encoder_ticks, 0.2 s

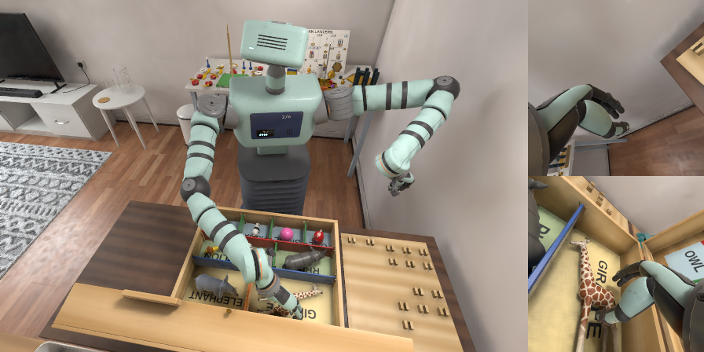R joints 78 26 -60 54 -118 57 152, 659 -18 45, 0 0 -100, 63 78 0, 56, tips 13 5 104, 20 74 105, 5 74 105. L joints 111 95 -113 131 -142 132 -82, 333 405 160, -25 -3 -97, 13 -99 0, 15, tips 13 -25 104, 20 -53 105, 5 -53 105. Torso joints 192. Base. Camera 881 -86 818, -70 4 -71, 6 100 -1
2935,2342,1363,2668,702,2696,3775,56,13,5,104,20,74,105,5,74,105,3313,3133,766,3537,437,3549,1113,15,13,-25,104,20,-53,105,5,-53,105,192,0,0,2048

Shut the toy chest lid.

2958,2368,1363,2708,699,2730,3794,56,13,5,104,20,74,105,5,74,105,3313,3134,766,3537,437,3548,1113,15,13,-26,104,20,-54,106,5,-54,105,192,0,0,2048
